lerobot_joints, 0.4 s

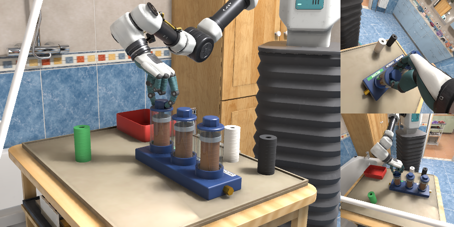R joints 37 29 75 65 -110 -77, 499 -341 989, 0 0 -100, 10 99 0, 32, tips 16 22 124, 24 69 125, 6 69 125, -11 43 56, -22 42 51. Torso joints 447. Base. Camera 1510 113 1244, -89 -38 -25, -39 92 0
{"j1.pos": 37.0, "j2.pos": 29.0, "j3.pos": 75.0, "j4.pos": 64.8, "j5.pos": -109.8, "j6.pos": -76.7, "grip.pos": 34, "thumb_x.pos": 15.7, "thumb_y.pos": 21.9, "thumb_z.pos": 124.3, "index_x.pos": 24.1, "index_y.pos": 68.9, "index_z.pos": 125.5, "middle_x.pos": 6.0, "middle_y.pos": 69.3, "middle_z.pos": 125.3, "ring_x.pos": -10.6, "ring_y.pos": 43.5, "ring_z.pos": 56.0, "little_x.pos": -22.1, "little_y.pos": 42.1, "little_z.pos": 50.8, "t1.pos": 446.6, "forward.pos": 0.0, "left.pos": 0.0, "turn_left.pos": 0.0}

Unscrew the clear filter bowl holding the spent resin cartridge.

{"j1.pos": 29.7, "j2.pos": 32.2, "j3.pos": 85.3, "j4.pos": 65.6, "j5.pos": -99.1, "j6.pos": -58.7, "grip.pos": 46, "thumb_x.pos": 15.1, "thumb_y.pos": 15.0, "thumb_z.pos": 124.7, "index_x.pos": 24.1, "index_y.pos": 76.5, "index_z.pos": 125.4, "middle_x.pos": 6.0, "middle_y.pos": 77.0, "middle_z.pos": 125.5, "ring_x.pos": -10.7, "ring_y.pos": 42.6, "ring_z.pos": 57.3, "little_x.pos": -21.4, "little_y.pos": 41.1, "little_z.pos": 52.3, "t1.pos": 446.6, "forward.pos": 0.0, "left.pos": -0.1, "turn_left.pos": 0.0}
